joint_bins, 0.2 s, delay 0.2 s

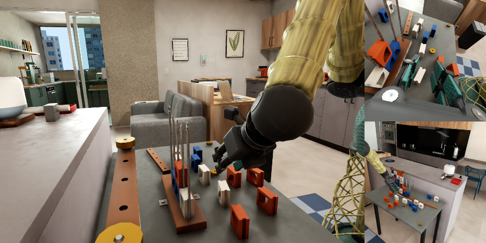R joints 130 -8 9 84 -41 -79 -36, 786 -225 126, -26 -69 -67, -93 36 -1, 38. Torso joints 497. Base. Camera 1145 106 350, -55 -80 -24, -82 57 -3

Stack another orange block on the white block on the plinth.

133 131 125 146 124 144 134 86 128 128 128 128
